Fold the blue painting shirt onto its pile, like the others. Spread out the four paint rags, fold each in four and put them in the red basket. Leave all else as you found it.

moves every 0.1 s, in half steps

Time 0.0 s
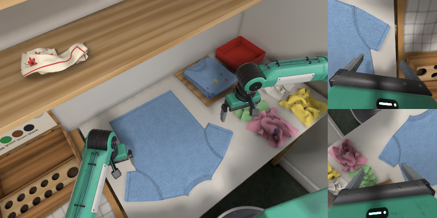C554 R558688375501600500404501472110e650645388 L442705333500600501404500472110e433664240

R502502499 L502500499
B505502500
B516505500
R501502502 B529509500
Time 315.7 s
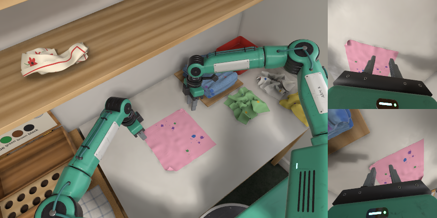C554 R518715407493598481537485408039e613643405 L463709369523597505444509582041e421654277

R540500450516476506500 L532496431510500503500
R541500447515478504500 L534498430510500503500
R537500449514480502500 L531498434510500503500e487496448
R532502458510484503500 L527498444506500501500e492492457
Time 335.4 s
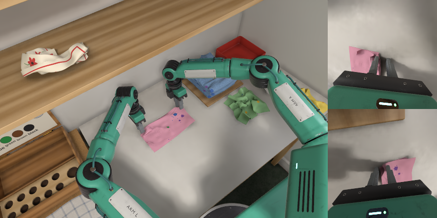C554 R504730419515597479555474420023e583656400 L458729387514597479446526580023e438663307

R494496512500500500511 L493494510500500500511e514492517
R496472512 L490472510
R500450510500502500504 L491452504500500500504
R504444502501504502500 L494444499502504499500
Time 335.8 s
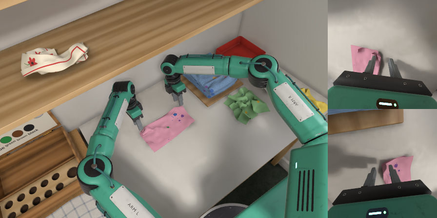C554 R503722422514597479554474420038e581654399 L456722389515597479446526580038e439660308

R507452493502510503500 L500450497503508498500
R509468489505518504500e522474504 L503464498505516497500
R506482488506526505500e527474503 L503476500508524494500
R507488485507530507500 L502484499510530493500
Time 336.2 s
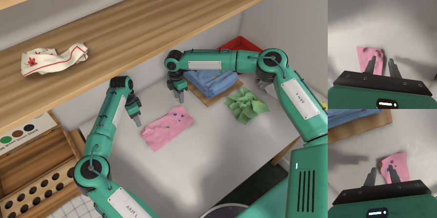C554 R504716420508598481542479412038e587648400 L456715389515597481458523588038e438657306

R508490480506530508500 L502486499510530493500
R509490479507530510500 L503488500510528493500e500492500
R511492478507530507500 L503490500508528494500
R513492474507532507500 L503490500508528494500
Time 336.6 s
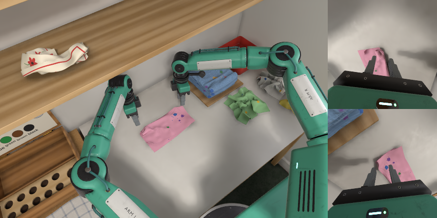C554 R506714415498599486522487403038e596643402 L456712389516597484480519596038e437656305

R514494471507532507500 L501490502510528493500
R515494470506530508500e536474499 L502492503510528493500
R516496467506530508500 L504492502510528493500
R518496463507530507500 L504494502510530493500
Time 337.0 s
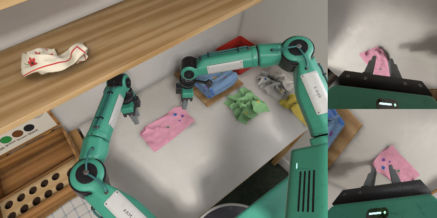C554 R509713409490599492500492400038e605638402 L456710390518598488501512599038e436656304

R518498460507530507500 L502496503510530493500
R519498457507530507500 L502498506510528493500
R519498457507530507503e522468489 L502498506508526494503
R520498456507528507500e518466487 L503498505508526494500e506500508
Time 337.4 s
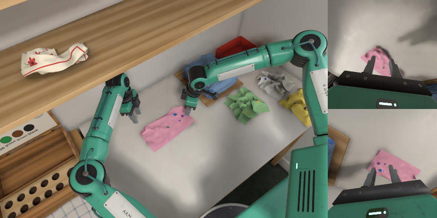C554 R513712400484599502479498402041e611631401 L457709392521597490522505597041e436658304

R520500459506526508500e514470488 L503498505508524494500
R517500466503522505500 L503498505508520497500
R512500475502514503500 L502500503505514497500
R507502485501508502500
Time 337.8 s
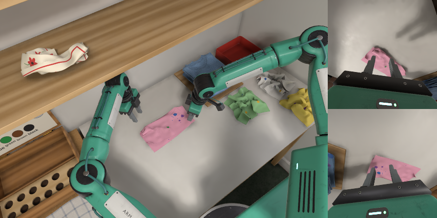C554 R516712394480598507465500406041e614626398 L457709393522597491535500594041e436658304

L500502500502502499500
hold
hold
R495502493500504500500 L508502501500504500500
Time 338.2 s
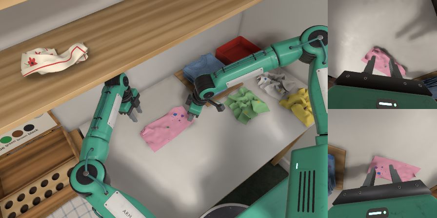C554 R516712394480598507464500407041e614625398 L457709393523597492536500593041e436658304

R487504489499510498500 L516504506501510502500
R481506484499516496500 L527508510501518502500
R478508479499520496500 L534510513501522502500
R474512477498524497500 L538514515501526502500
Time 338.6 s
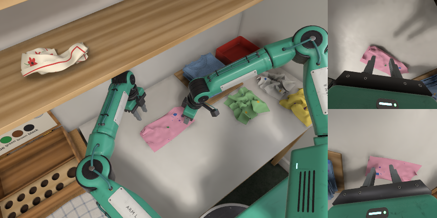C554 R512713390484598509453500412041e607624397 L463710396520597490548499588041e439659308

R473516475497526495500 L539518514501528502500
R473518475497526495500e446496486 L541522513500530503500
R474520477498526497500e448496485 L537522511501528502500
R475520478498526497500 L539522509501528502500
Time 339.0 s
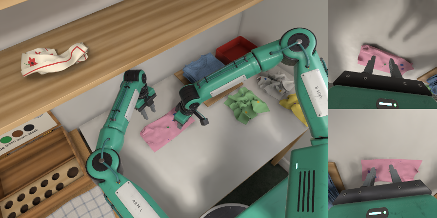C554 R505717386489599509436500423041e597623394 L471715399516598486566500575041e445661314

R476524480497526495500 L537524508502528503500e525504522
R475526481497522495500 L539530507502524503500e523504518
R473530482498520497500 L540530504504520502500
R475534486496518498500 L536536502504518502500
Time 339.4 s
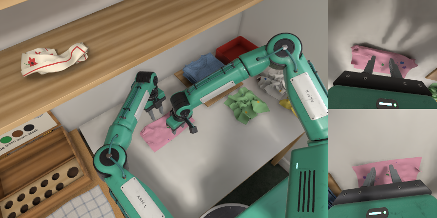C554 R500723382493599508425500434041e586625392 L479721400512598485578500563041e449663318

R479536488496514498500 L530538501504516502500
R488538494499510498500 L519540499502510503500
R496536498 L509538499
R502532499 L502534499
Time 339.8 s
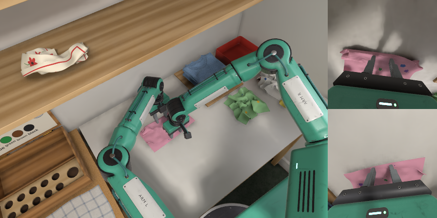C554 R497731381495600507421500439041e581630392 L482729401509599486582500558041e450667319

R502524499e493510500 L499524498
Re494504499 L500514497500500500497
R502508499500500500497
R502508499497500500496
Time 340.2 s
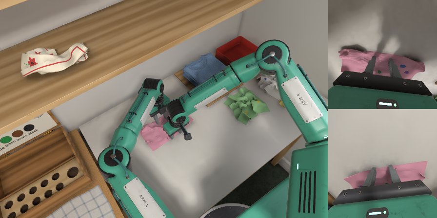C554 R497732381495600508421501439037e580631392 L482731401509599486582500558038e450668319

R502508499497500500497 L499506498500500500497
hold
hold
R500508497500500500495 L499506498500500500495
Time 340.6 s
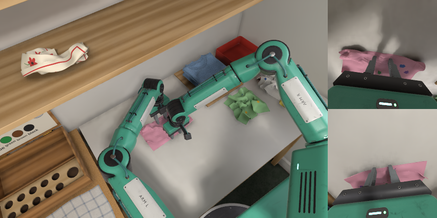C554 R497732381495600507420501439031e580631392 L482731401510599487582500558031e450668319

hold
R500508497498500501494 L500506497500500500494
hold
hold
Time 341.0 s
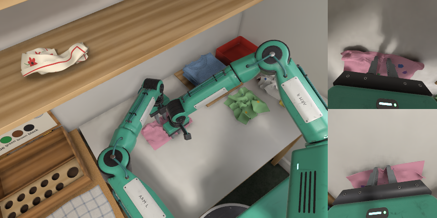C554 R497732381495600507420500440026e580631392 L482731401510599487582500558025e450668319

R502508499498498501494 L500506497497500500495
hold
hold
R500508497500500500500
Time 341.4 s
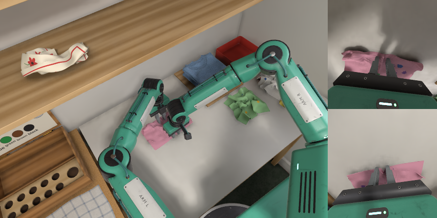C554 R497732381495600507421500439020e580631392 L482731401510599486582500558021e450669319

R500508497500500500495 L500506497500500500494
hold
hold
hold
R503506498498500501492 L499506498500500500492
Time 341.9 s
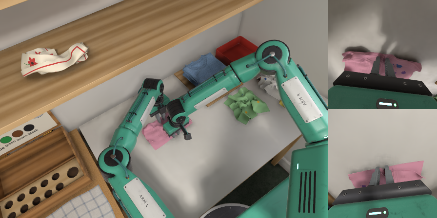C554 R497732381495600508420500439016e580631392 L482731401510599486582500557015e450669319

R503506498498500501492 L499506498500498500492
R502506499499500498495 L500506497500498500495
hold
hold
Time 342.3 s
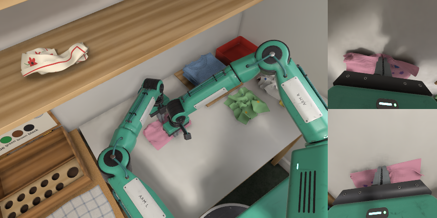C554 R497732381495600507420501440003e580631392 L482731401510599487581500558002e450669319

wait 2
L499504498
R502504496
L500502497
R502502499
hold
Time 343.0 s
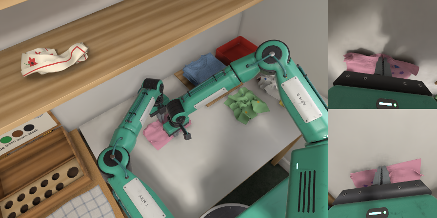C554 R497732381495600507420501440003e580631392 L482731401510599486581500558002e450669319

hold
hold
R502492496 L502492499
R502480496 L502478499e505482504
R502462499 L502462499
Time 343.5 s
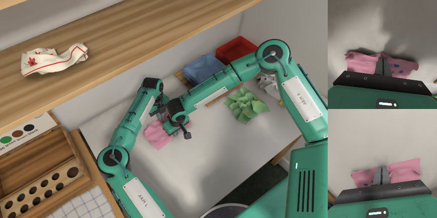C554 R497730381495600507420500440003e581630392 L482729401510599486581500558002e450667319

R502450499501502502500e513474494 L500450497500498500500
R500446497e513470491 L500446497
R499444496500502500500e511474492 L499444496
R497444490e509476491 L499444488
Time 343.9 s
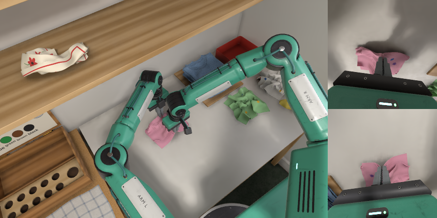C554 R497718381495600507420500440003e584624390 L482717400510599486581500559002e450661318

R496444481e506474488 L496444481
R492446469e498474484 L492446469
R491448463e495474482 L489448461
R489454456e491478480 L489452456
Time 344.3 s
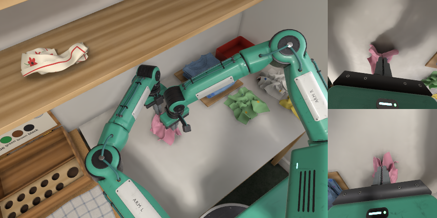C554 R496706375495600507419500441003e584617387 L480705395510599487581500559002e445655313

R488458455e488480479 L488458455
R487464453e485482479 L487464453
R487468453e483482480 L487468453
R485474452e479484478 L485470452
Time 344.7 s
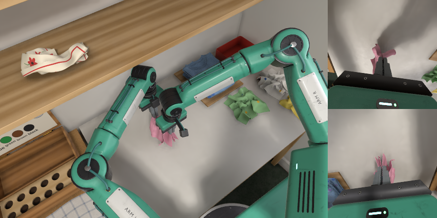C554 R492698365495600507419500441003e581613382 L477697385510599487581500559002e439650305

R483474448 L483474448
R483478448 L482480447
R483484451 L481482449
R487490460 L486488459
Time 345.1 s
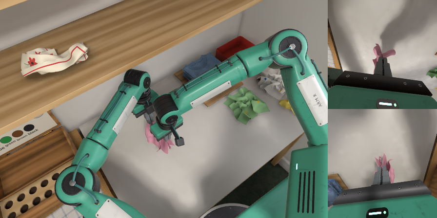C554 R489693356495600507419500441003e576610377 L474693376510599487581500559002e432649296

R491494470 L492494471
R497498485 L497498485
hold
R503500500
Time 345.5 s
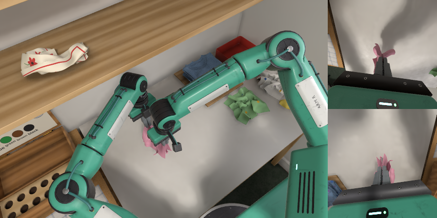C554 R487692351495600507419500441003e574609375 L471691370510599486581500559002e430649293

hold
hold
hold
L504500499
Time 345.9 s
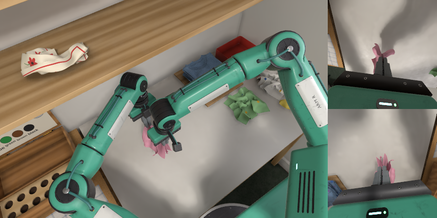C554 R487692351495600507419500441003e574609375 L471691370510599486581500559002e430649293

hold
hold
hold
hold
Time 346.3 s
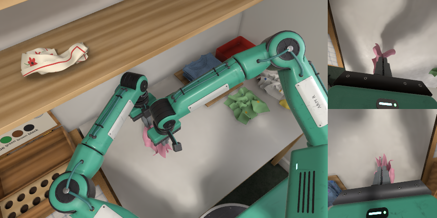C554 R487692351495600507419500441003e574609375 L472691370510599486581500559002e430649293

hold
hold
hold
hold
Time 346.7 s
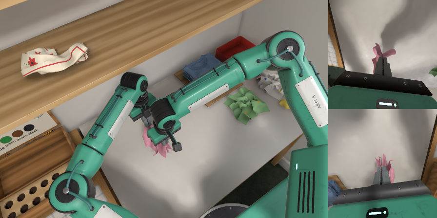C554 R487692351495600507419500441003e574609375 L472691370510599486581500559002e430649293

hold
hold
hold
hold
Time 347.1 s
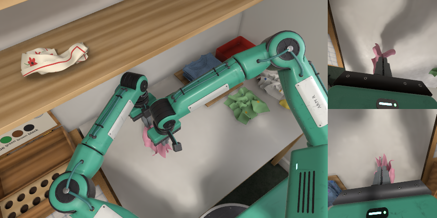C554 R487692351495600507419500441003e574609375 L472691370510599486581500559002e430649293

hold
hold
hold
hold
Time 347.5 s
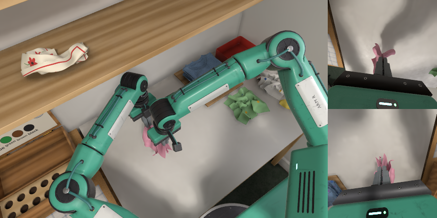C554 R487692351495600507419500441003e574609375 L472691370510599486581500559002e430649293

hold
hold
hold
R503508498496500505500 L504508499496498505500e509488509
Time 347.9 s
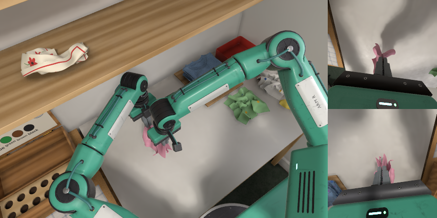C554 R487692351495600507419500441003e574609375 L472691370510599486581500559002e430649293

R503516498493500510500 L504516499491498511500e515486518
R511526502487500519500 L511524502487500519500
R519532506483500524500e551524547 L519530506483500524500e538480547
R532536514481500525500e566530556 L532536514481500525500e554470560
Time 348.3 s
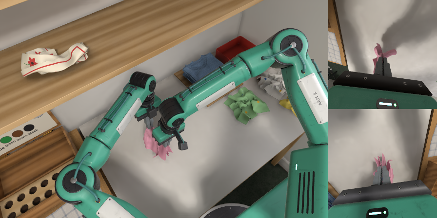C554 R488696351485599500420488441003e581613382 L473695371501598479580512559002e435645299

R545538522481500525500e579536559 L543538523483500524500e570466571
R557538533483500522500e589540557 L556538534486500522500e580474575
R565536540487500516500e593540552 L565536540488500518500e583494579
R566536541493500510500e586538542 L566536541492502513500e577514571
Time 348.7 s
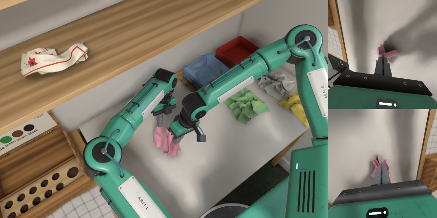C554 R499705358468594487424466444003e600620393 L484704378483593466576534556002e451641314

R564536543496500505500e579534532 L564536543e568524562
R563540541e566530524 L563540541e561530552
R562546539500500497500e556524517 L562544539503500498500e554534545
R559552539504500495500 L559552539504500495500e550540540
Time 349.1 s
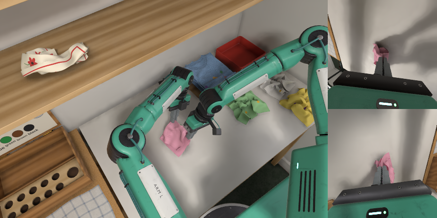C554 R513713368466593485425464445003e615626399 L498712387481592465575537555002e464646326

R555554537505500494500 L557556538505500494500e549538534
R551554535507500493500 L551556535507500493500
R548554530506500491500 L548554530507500493500
R535544522504500492500 L535542522505500494500
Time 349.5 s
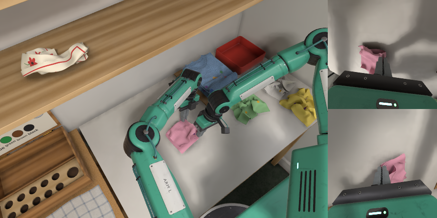C554 R525725376471595489423470443003e622630401 L510724395486594468577531556002e473655332

R522530514504500495500e511522509 L522532514504500495500
R511516505e510518507 L511516505
hold
hold
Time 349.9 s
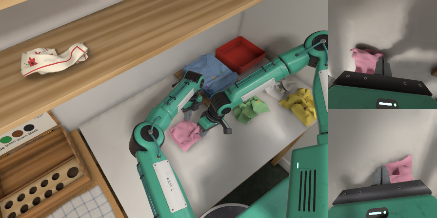C554 R528729378473596490423472443003e623633402 L513728397488595470577528557002e475658334

hold
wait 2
L498500497
R498502497
L498500497
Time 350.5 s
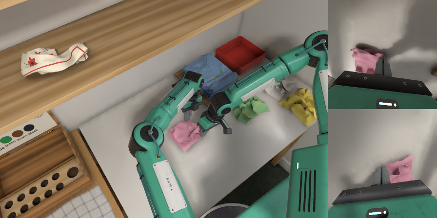C554 R528729378473596490423472443003e623633402 L513728397488595470577528557002e475658333

hold
hold
hold
R503492498 L500492497
R506482498 L503482498
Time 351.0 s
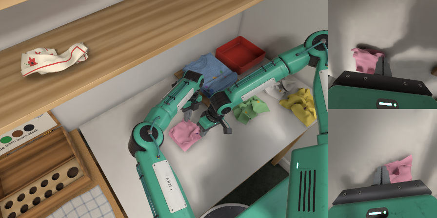C554 R528728378473596490423472443003e624633402 L513727397488595470577528557002e475658333

R510472500 L510470500
R514466502 L516466501
R520468503 L520468503
R525474504502500499500 L525474504502500499500e522486507
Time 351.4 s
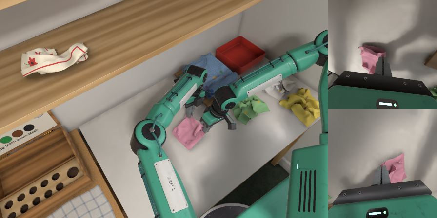C554 R532721379473596491423472443003e629631400 L516720398488595470577528557002e477655334

R534482503 L533482506e527488508
R540486504502500496500 L541486506503500498500e530494511
R545492508 L546492507502500496500e531500510
R546496507502500496500e550512494 L548494505502500496500e532500511
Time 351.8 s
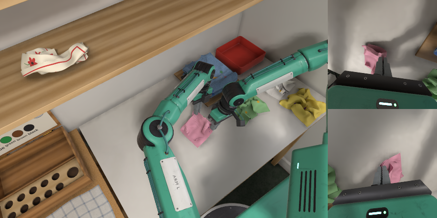C554 R539718380474596492422474443003e638630399 L524717400490595471578526557002e482653336

R547500504505500497500e552524497 L547500504503500498500
R546504502 L544504503505500497500
R541510503502500496500 L541510503504500495500
R536514502502500496500 L537514501
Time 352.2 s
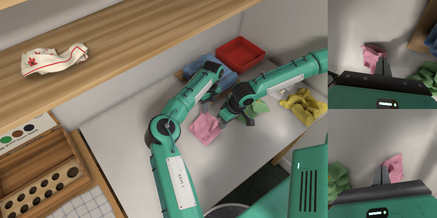C554 R549719381476597493422477442003e649634398 L534718401492596473578523558002e488654337

R529514499502500496500 L529516499
R520512498e517520500 L520512498502500499500
R510506497502500499500 L509506499
L503502498502500499500
